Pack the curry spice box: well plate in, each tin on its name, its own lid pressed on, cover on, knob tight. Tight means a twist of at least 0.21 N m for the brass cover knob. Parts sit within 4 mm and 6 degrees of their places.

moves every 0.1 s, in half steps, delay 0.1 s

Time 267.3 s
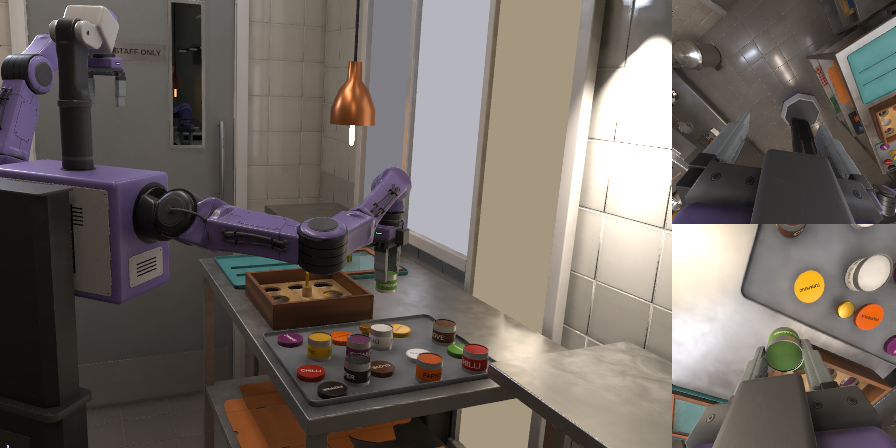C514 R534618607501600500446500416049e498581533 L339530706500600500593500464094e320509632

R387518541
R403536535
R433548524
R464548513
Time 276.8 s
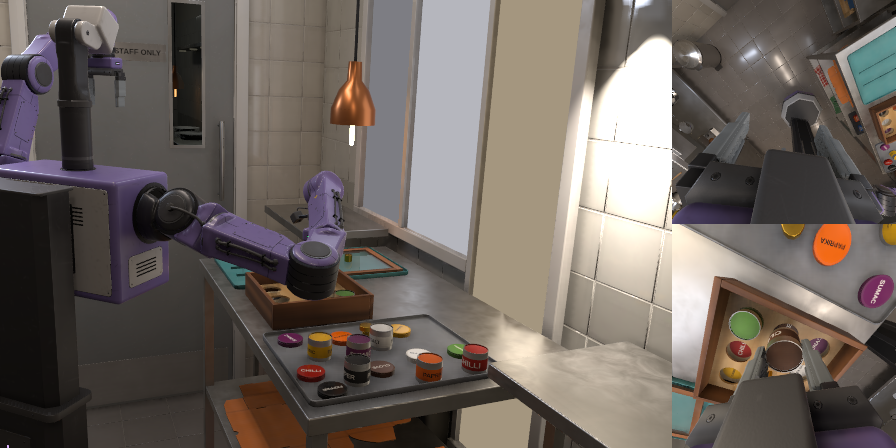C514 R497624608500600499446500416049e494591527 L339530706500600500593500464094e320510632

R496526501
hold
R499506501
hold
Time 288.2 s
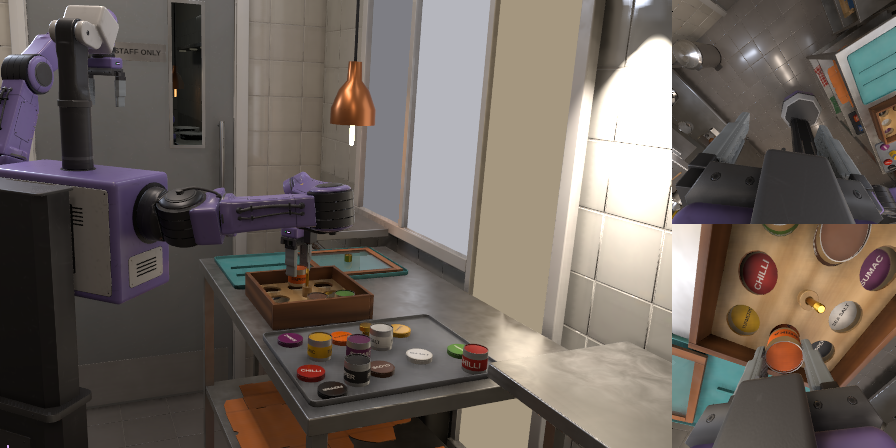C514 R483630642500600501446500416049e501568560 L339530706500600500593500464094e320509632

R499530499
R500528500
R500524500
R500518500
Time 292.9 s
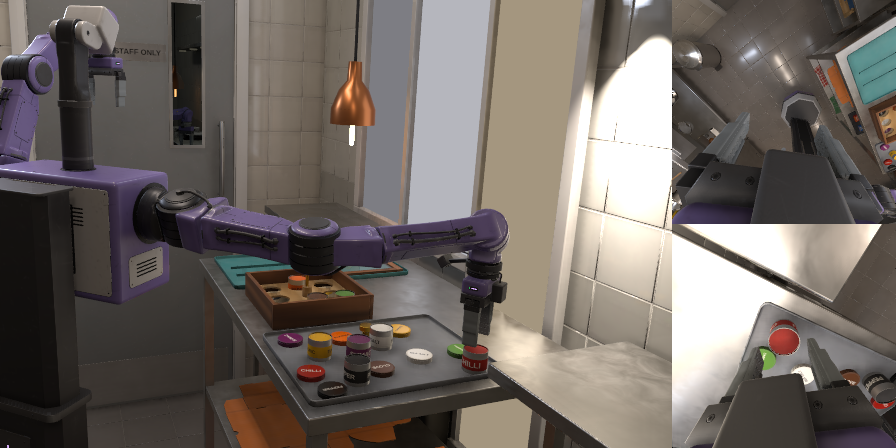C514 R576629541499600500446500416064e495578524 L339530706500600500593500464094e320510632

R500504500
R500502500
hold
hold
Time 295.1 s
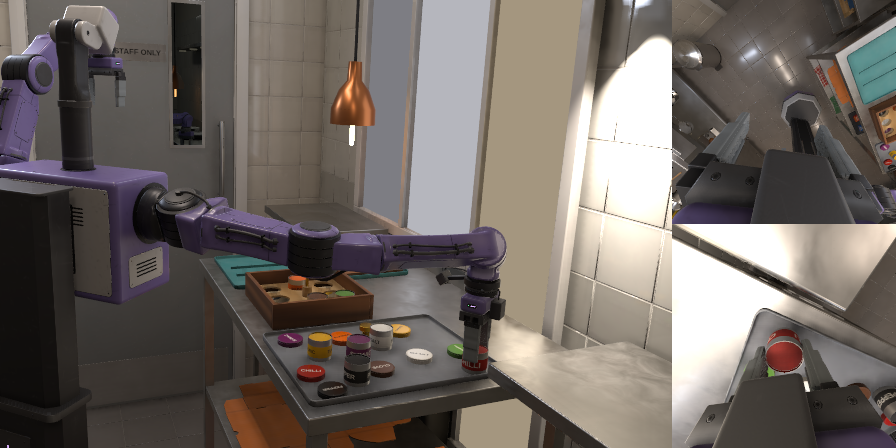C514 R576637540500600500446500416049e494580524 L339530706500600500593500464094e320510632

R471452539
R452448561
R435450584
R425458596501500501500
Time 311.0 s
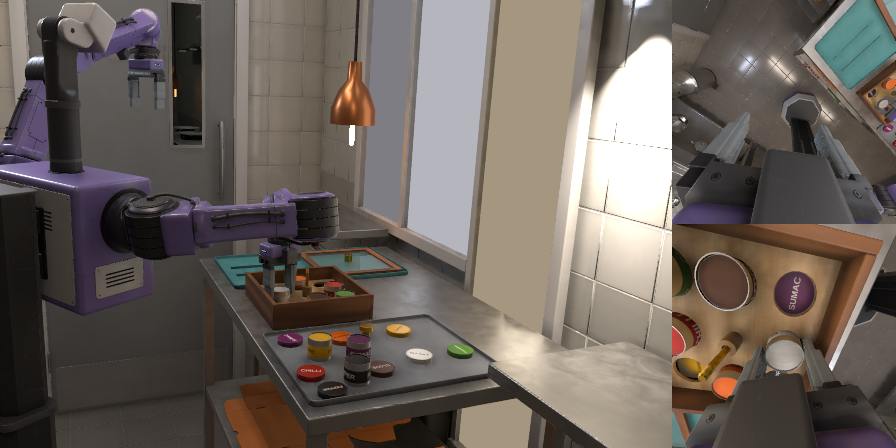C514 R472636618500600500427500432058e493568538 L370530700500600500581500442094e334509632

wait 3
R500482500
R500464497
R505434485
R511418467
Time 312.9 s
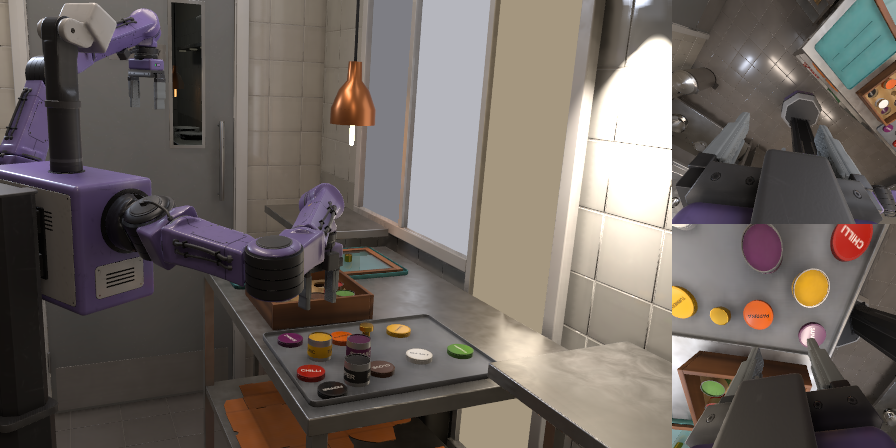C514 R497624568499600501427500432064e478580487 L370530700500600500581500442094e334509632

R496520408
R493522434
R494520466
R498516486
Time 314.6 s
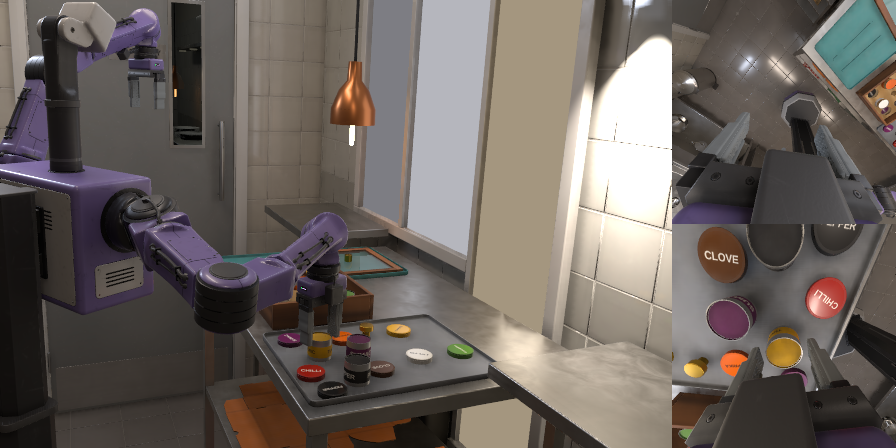C514 R499636549500600500427500432064e463586473 L370530700500600500581500442094e334509632

R500504500501500499500
hold
R500500500500500500476
hold
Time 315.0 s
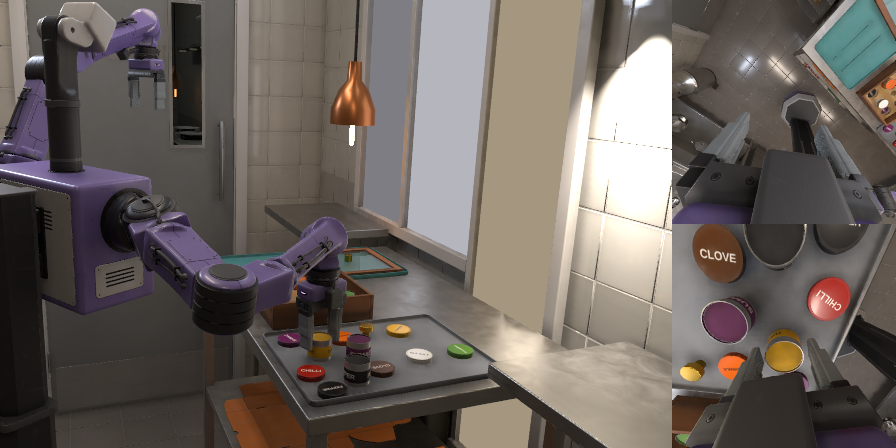C514 R499637549500600500427500432063e462587473 L370530700500600500581500442094e334509632

hold
hold
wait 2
R501482504
R502460511
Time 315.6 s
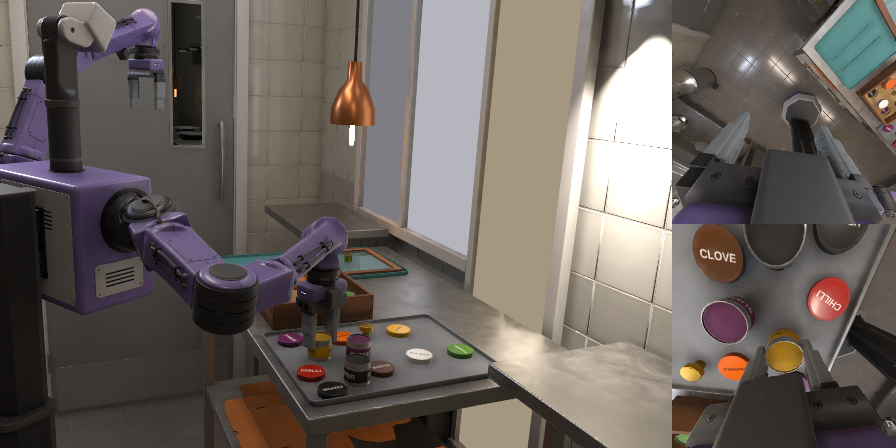C514 R499637549500600500426500432049e463587473 L370530700500600500581500442094e334509632

R505436536
R506422561
R503422591
R497432612
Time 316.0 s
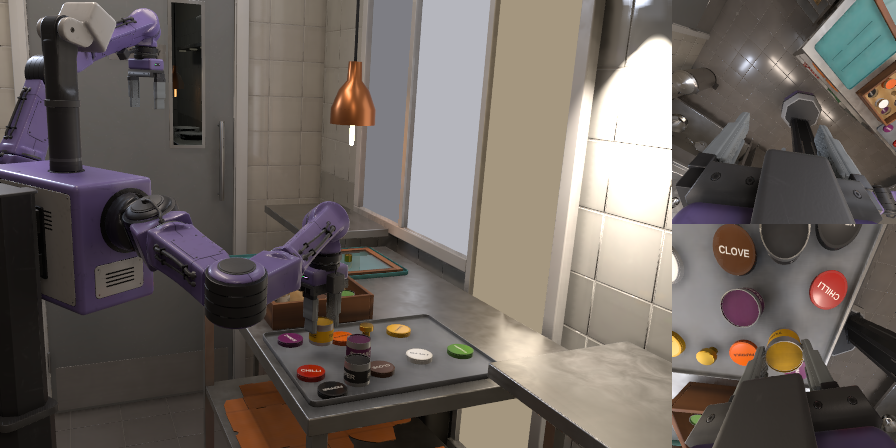C514 R499626555500600500427500432049e472582480 L370530699500600500581500442094e334509632

R494446626
R495456633
R497466636
R500472639
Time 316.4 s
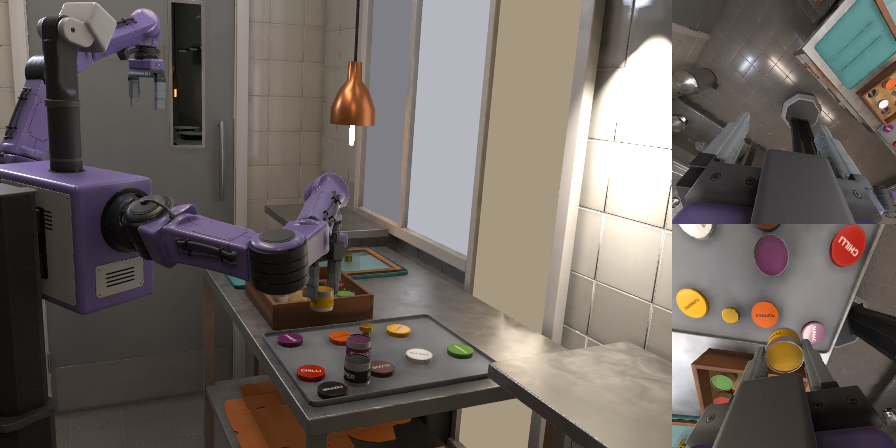C514 R499617577500600499427499432049e486572498 L370530700500600500581500442094e334509632

R501478640
R503482642e533458628
R503488642
R501492643
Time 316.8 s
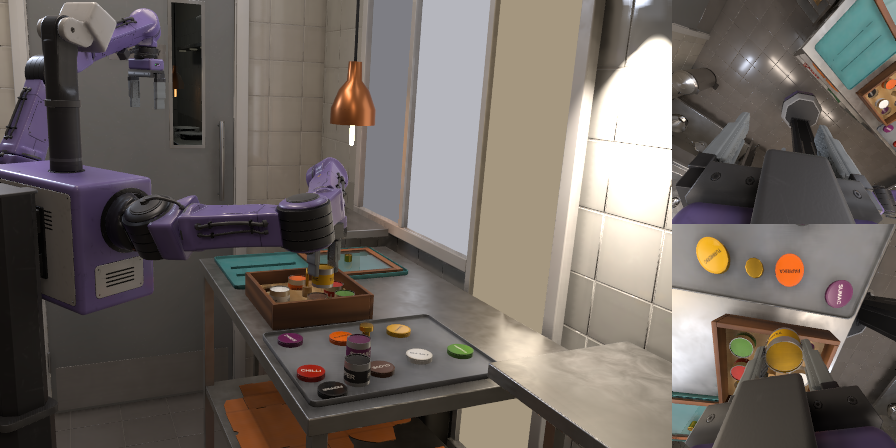C514 R499613598500600499426499432049e491564515 L370530700500600500581500442094e334509632

R501498643
R501502643504498499500
R501514640
R503526636
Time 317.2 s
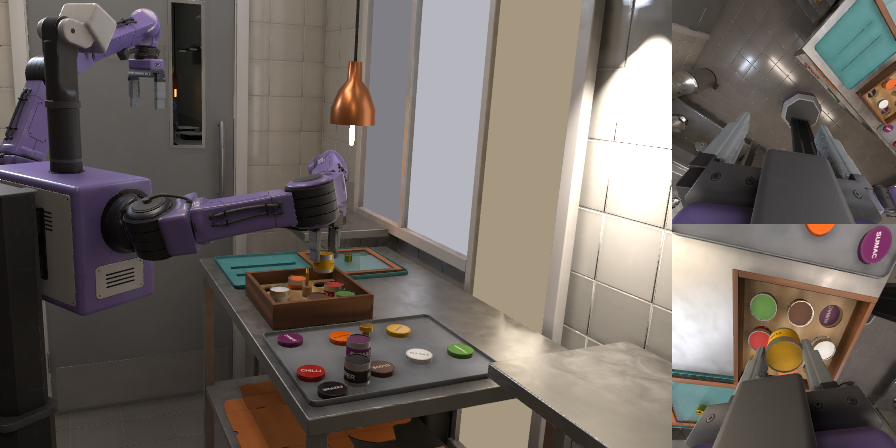C514 R499612622499600499427499432049e492560539 L370530700500600500581500442094e334509632

R503546621
R504564601
R503570564
R504562534
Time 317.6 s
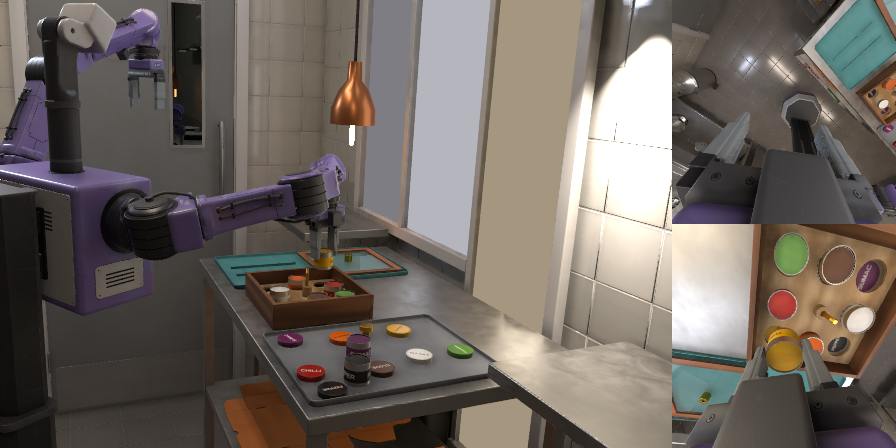C514 R499619644500600500427499432049e487562561 L370530700500600500581500442094e334509632

R504544510
R503526500
R501512499
R500506500
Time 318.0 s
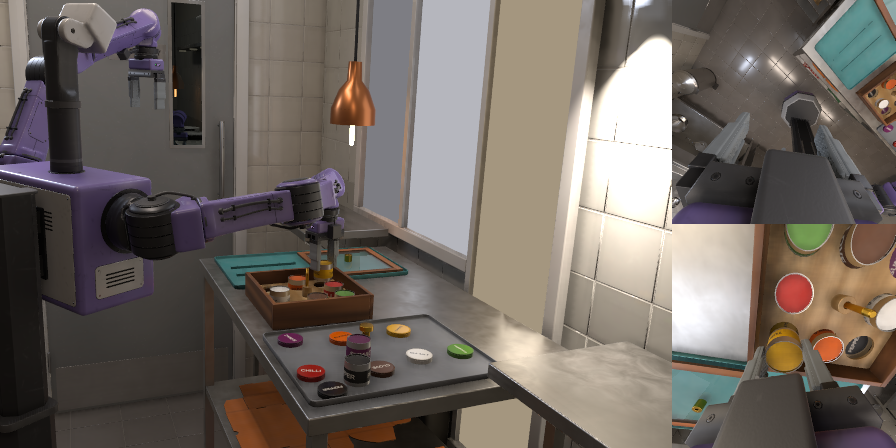C514 R499627648500600501427500432049e485567565 L370530700500600500581500442094e334509632

hold
R500502500
hold
hold
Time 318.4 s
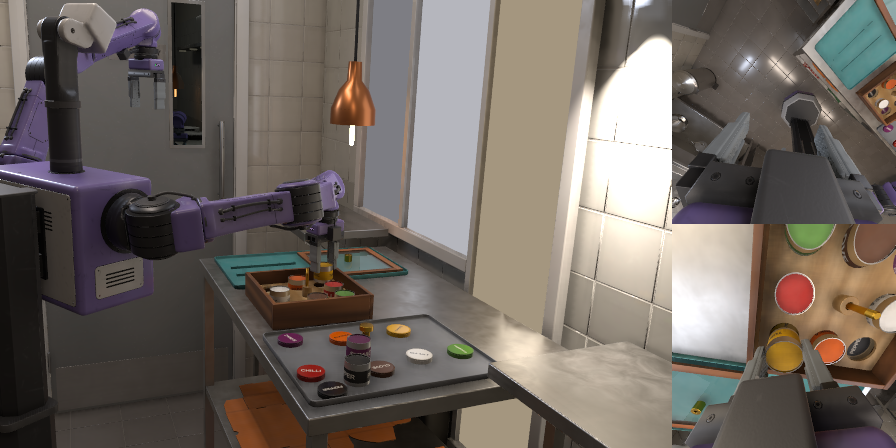C514 R499628648500600501427500432049e485567566 L370530700500600500581500442094e334509632

hold
hold
R500502497
R502506496
R502518496
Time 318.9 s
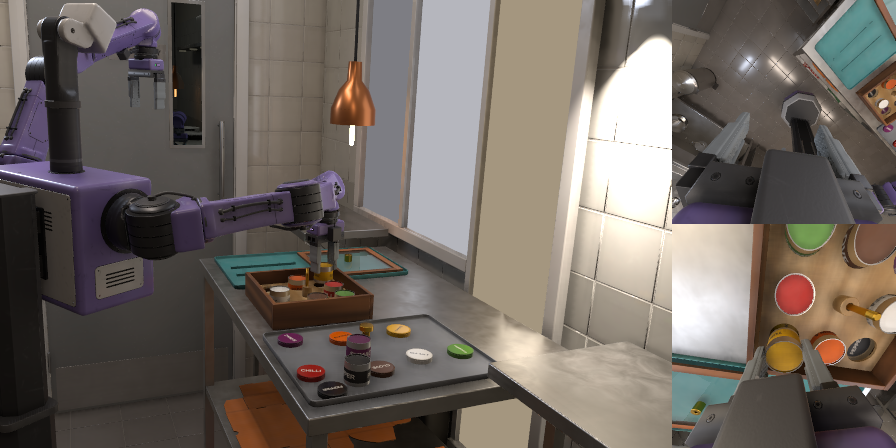C514 R499628648500600501427500432049e485567565 L370530700500600500581500442094e334509632

R500528497
R500534500
R500532500
R500524500
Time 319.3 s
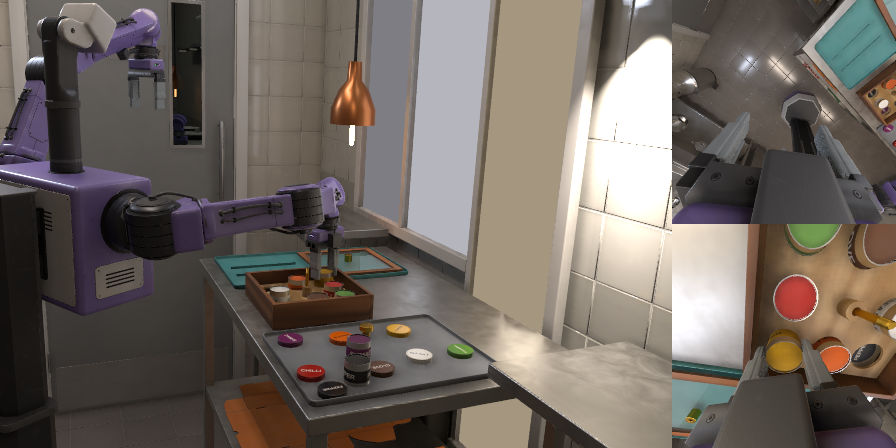C514 R499633648500600500427500432049e486569565 L370530700500600500581500442094e334509632

R500516500
R499510499
hold
hold
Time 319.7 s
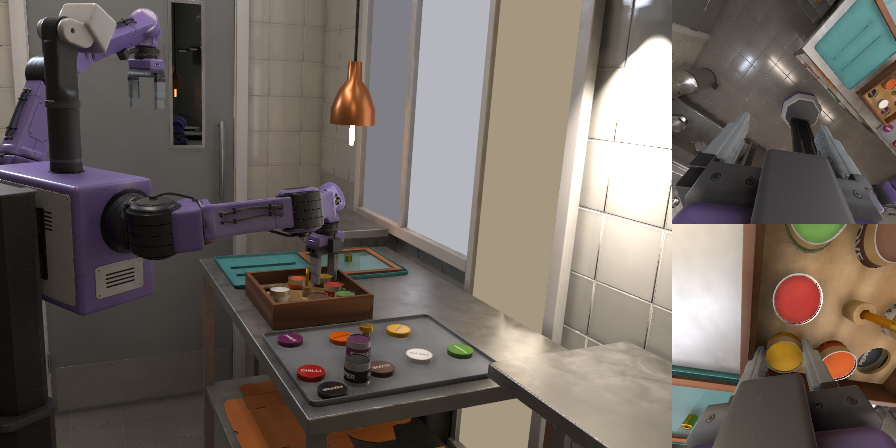C514 R499636648500600501427501432049e486571565 L370530700500600500581500442094e334509632

hold
R500500500
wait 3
R500500500500500500510
R500500500500500500507
hold
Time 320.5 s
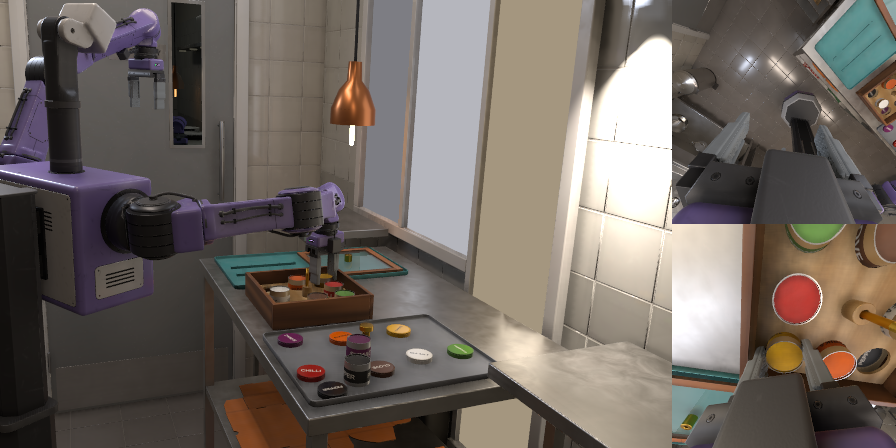C514 R499636648500600501427501432059e486571565 L370530700500600500581500442094e334510632

hold
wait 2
R500482500
R500462497
R502432485
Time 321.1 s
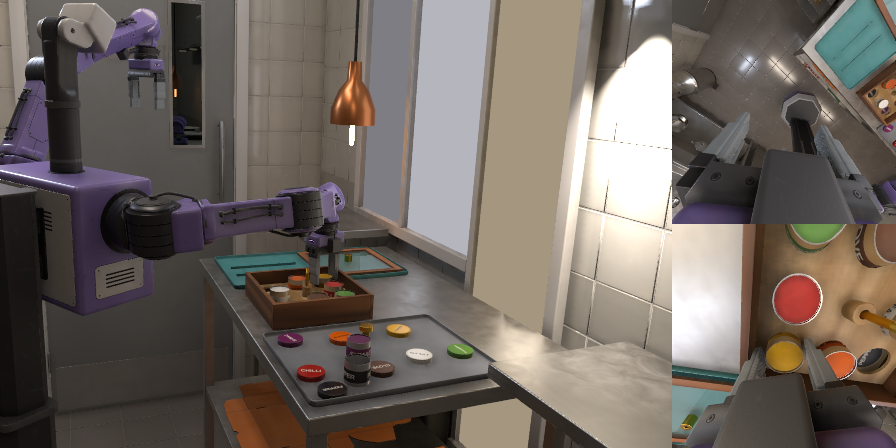C514 R499635648500600501427500432056e486570565 L370530700500600500581500442094e334510632

R505416466
R513424430
R518446396
R525476371
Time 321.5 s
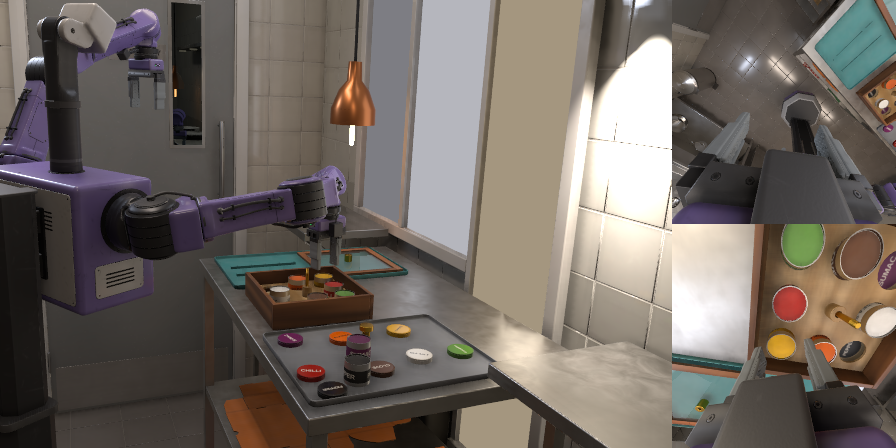C514 R500623643500600501427501432056e488564559 L370530700500600500581500442094e334509632

R527496361499500501508
R526508360
R524510361
R524510361
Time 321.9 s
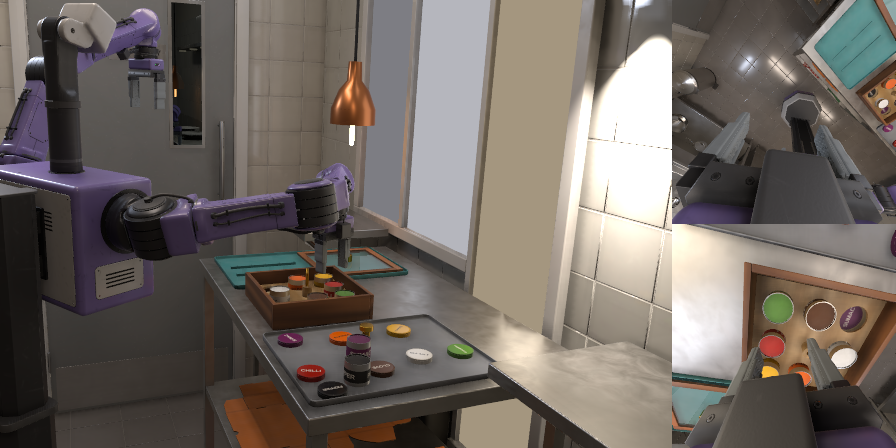C514 R505620620500600501427501432064e493563537 L370530700500600500581500442094e334510632

R524510361
R526512360
R526512360
R526512360497500500500
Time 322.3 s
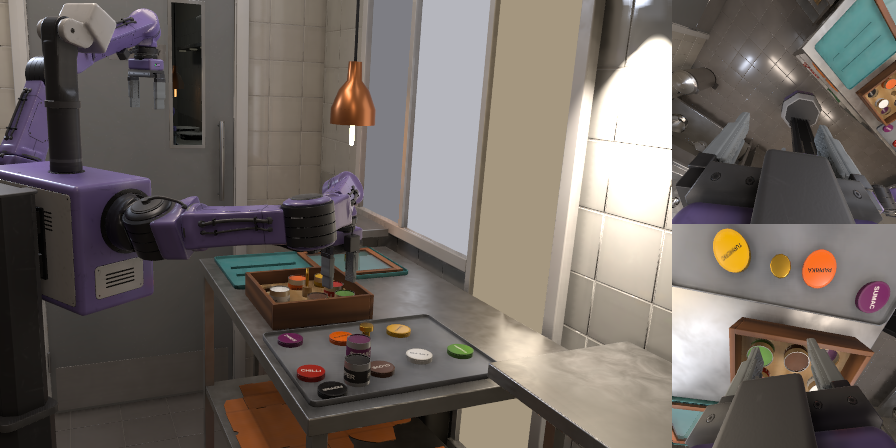C514 R510622594500600501427501431064e490568509 L370530700500600500581500442094e334510632

R524512361
R525514363
R525514363
R524514367e438544418
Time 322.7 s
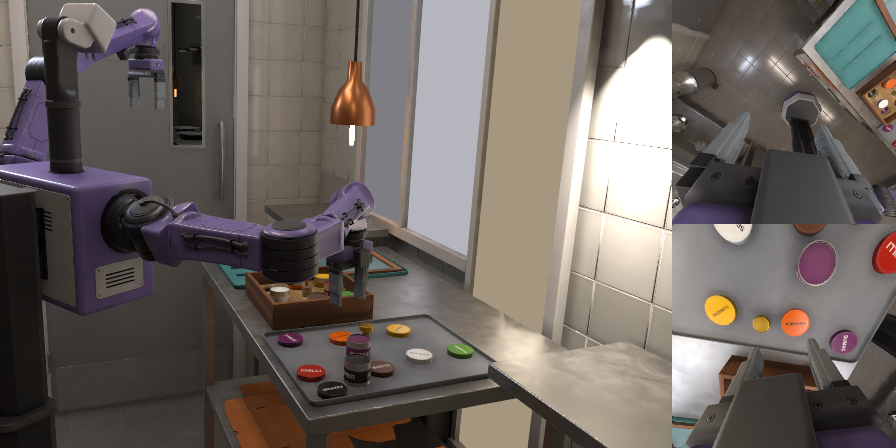C514 R514624570500600501427501431064e481578491 L370530700500600500581500442094e334510632

R522516377
R519518403
R513520433
R508518464
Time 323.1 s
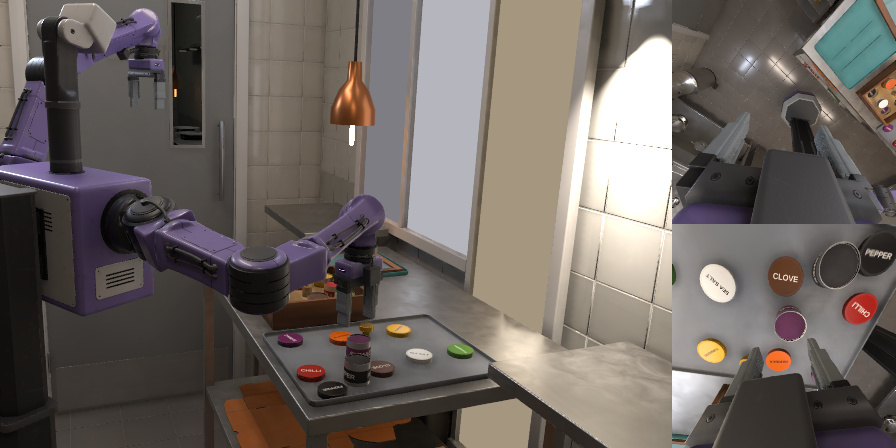C514 R517626552500600501427501431064e473582482 L370530699500600500581500442094e334510633

R502516485
R502510496
R500506500
hold
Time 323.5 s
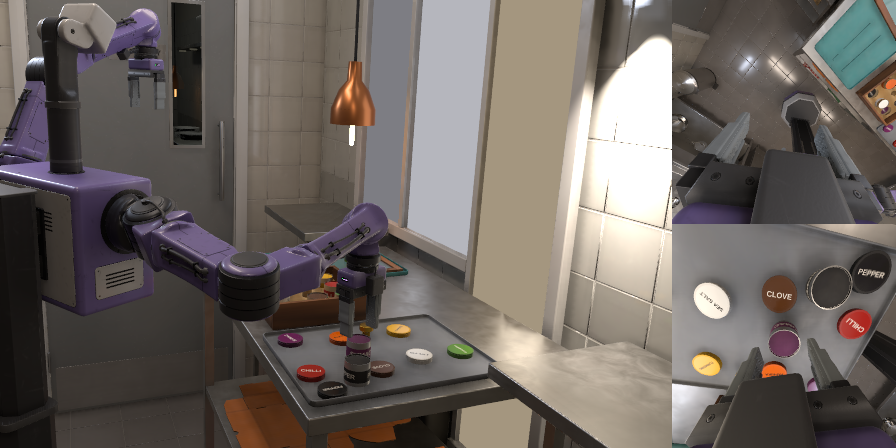C514 R518629548500600500427500431064e471583479 L370530700500600500581500442094e334510633

hold
R500500500
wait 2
R500510500
R500522500
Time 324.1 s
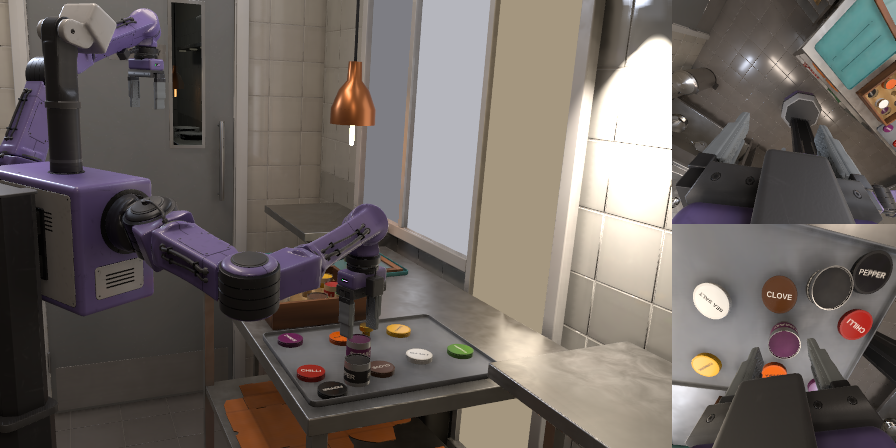C514 R518629548500600500427500431064e471583479 L370530700500600500581500442094e334510632

R499532499499500501500
R499534499
R500530500
R500522500
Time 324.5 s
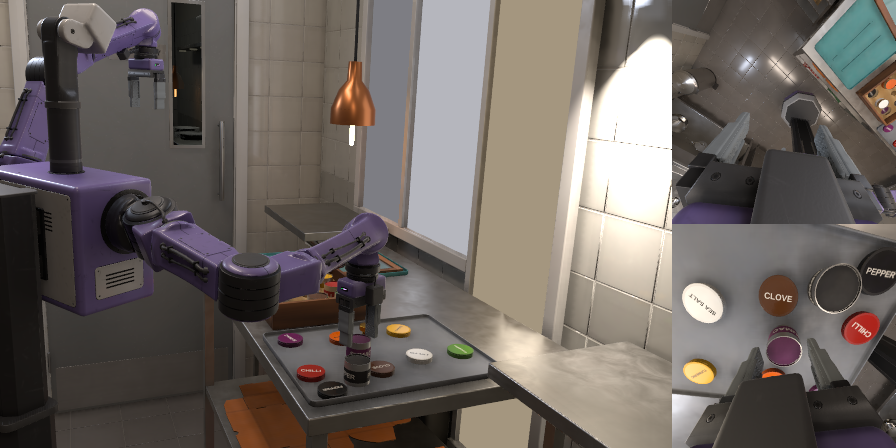C514 R518635548500600499427499431064e471584479 L370530700500600500581500442094e334510632

R500512500
hold
hold
R500500500500500500476
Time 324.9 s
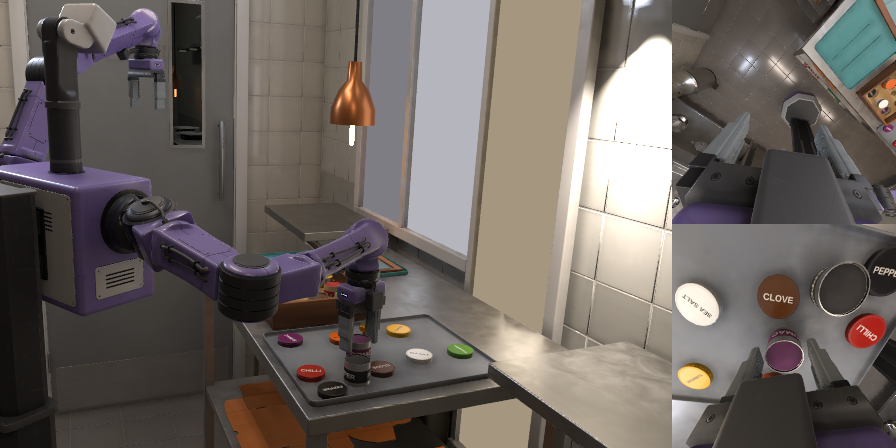C514 R518637548500600499427499431064e471584479 L370530700500600500581500442094e334510632

hold
hold
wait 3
R494486508
R484474522
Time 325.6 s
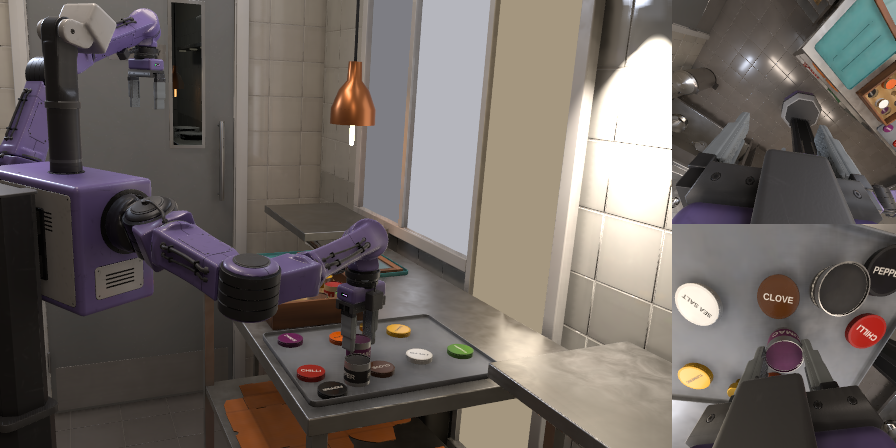C514 R518637548500600499427499431049e471584479 L370530700500600500581500442094e334510632

R467460545
R452454566
R437452585
R429454598
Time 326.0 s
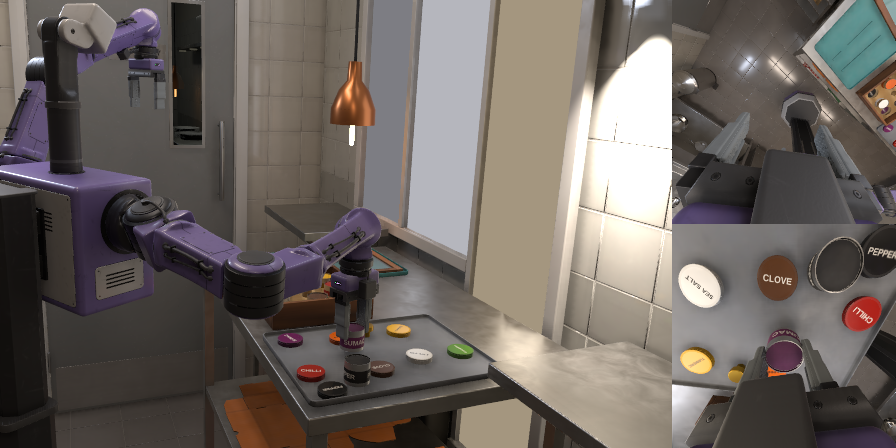C514 R514631554500600499427500431049e473583481 L370530700500600500581500442094e334510632

R426456603501500501500
R424460604
R423464606
R421468607
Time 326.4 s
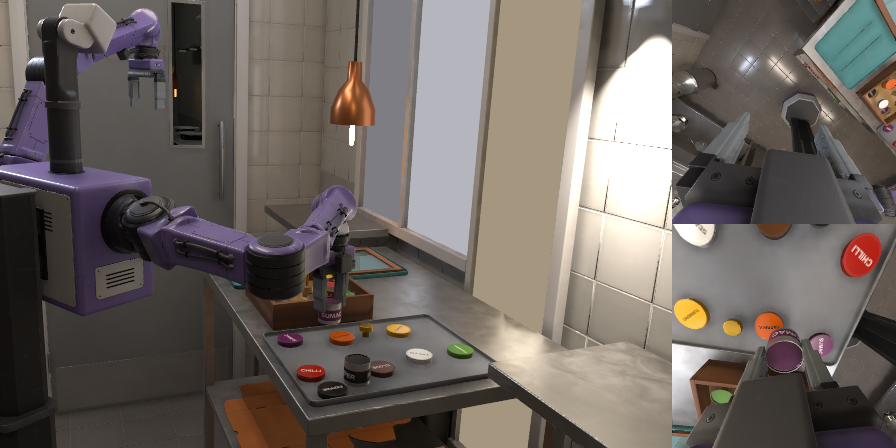C514 R502624571500600499427499432049e481578491 L370530700500600500581500442094e334510632

R421474607
R423484606503500500500
R427506599
R437528585
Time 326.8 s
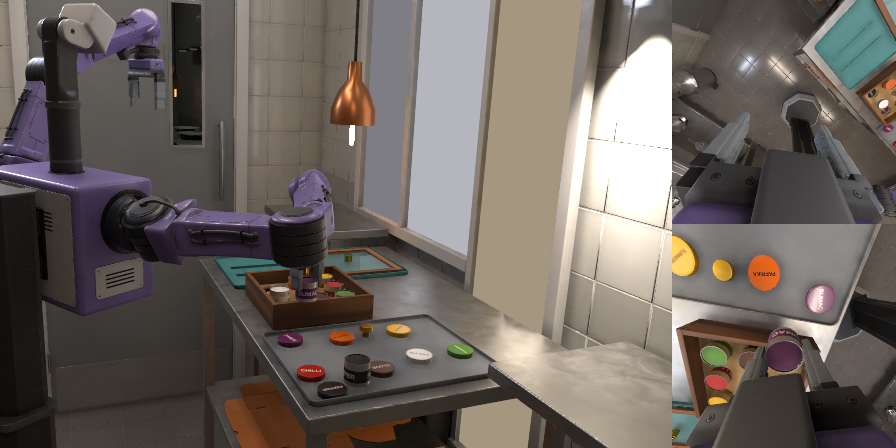C514 R486619592500600499427500432049e490567510 L370530700500600500581500442094e334510632

R458544558
R477546531
R494536511
R499524501
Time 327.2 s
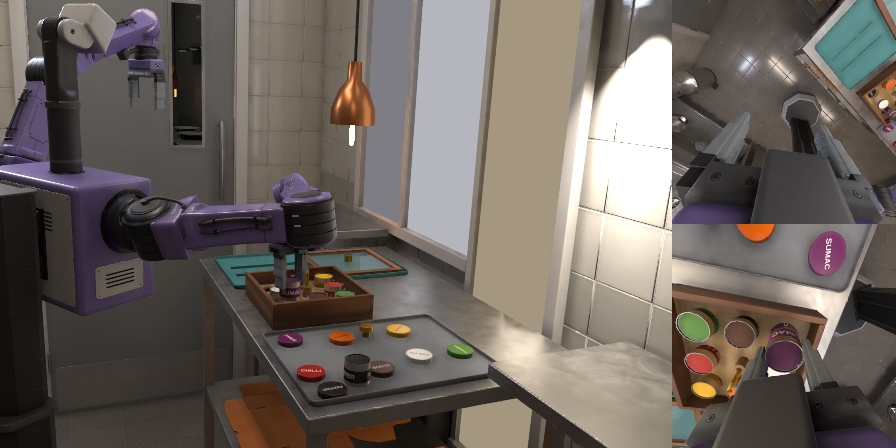C514 R479625601500600500427500432049e492565518 L370530700500600500581500442094e334510632

R500512500
R500506500
R500504500
hold
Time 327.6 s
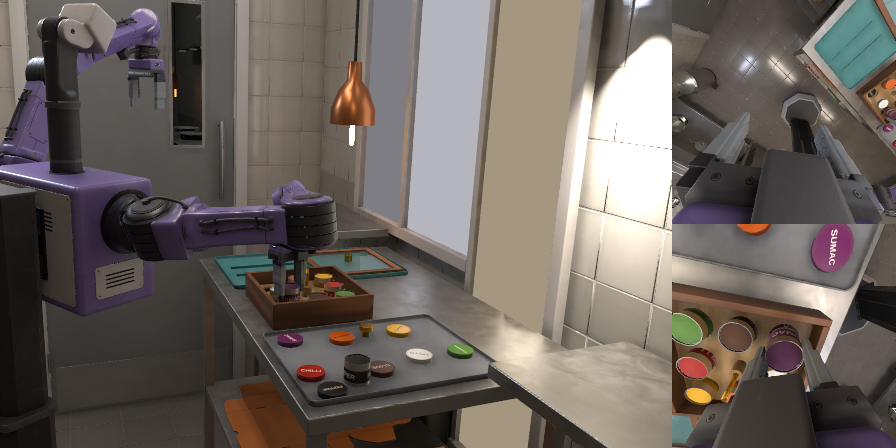C514 R479628601500600500427500432049e492566518 L370530700500600500581500442094e334510632

hold
hold
R499504501
R499510501
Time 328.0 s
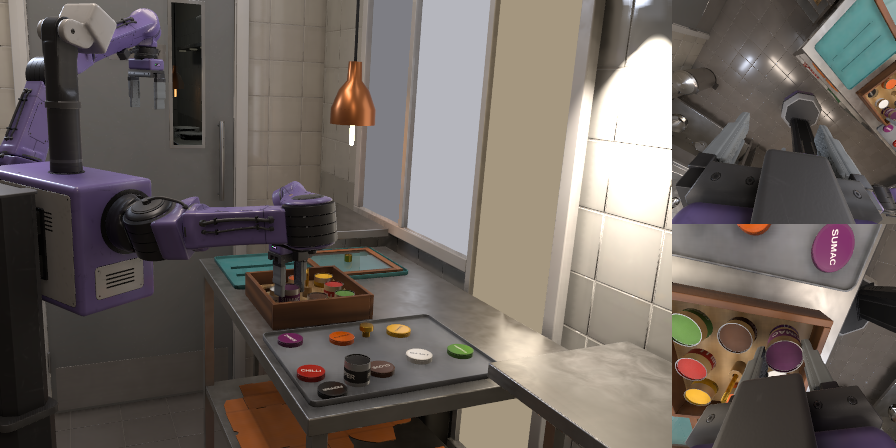C514 R479629601500600500427500432049e492566518 L370530700500600500581500442094e334510632

R499520501
R500524500
R500528500
R500526500
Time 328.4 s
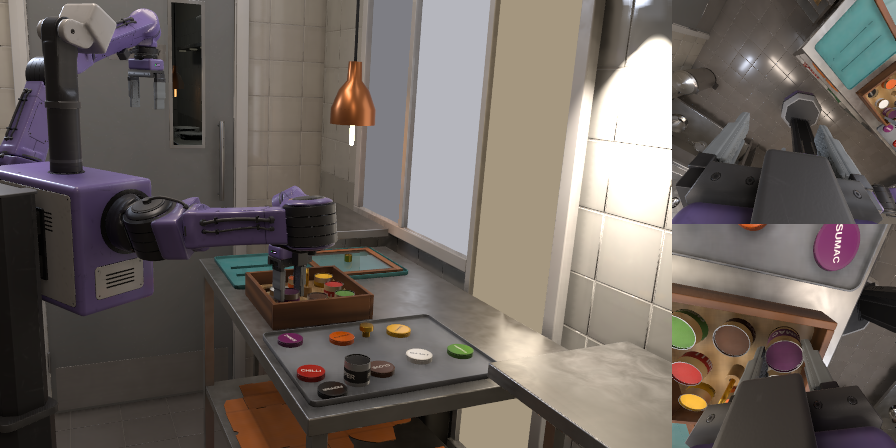C514 R479632601500600500427500432049e492567519 L370530700500600500581500442094e334510632

R500524500
R500518500
hold
hold
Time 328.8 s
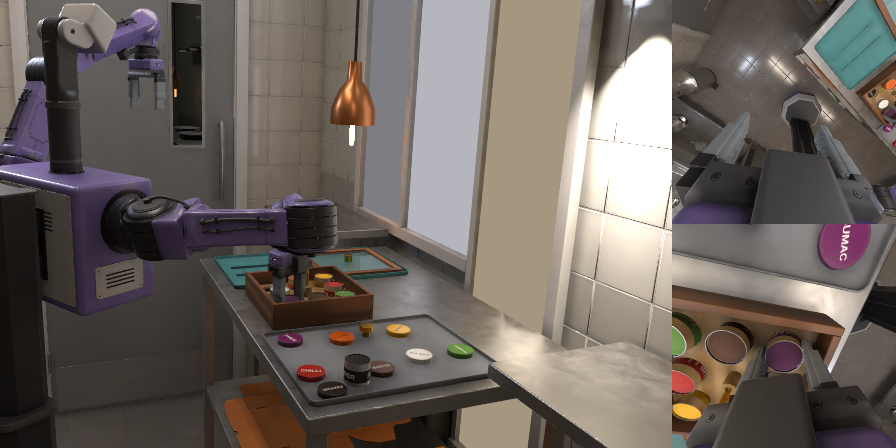C514 R479636601500600500427500431049e492568519 L370530700500600500581500442094e334510632

hold
hold
R499502499500500500510
R499502499500500500509
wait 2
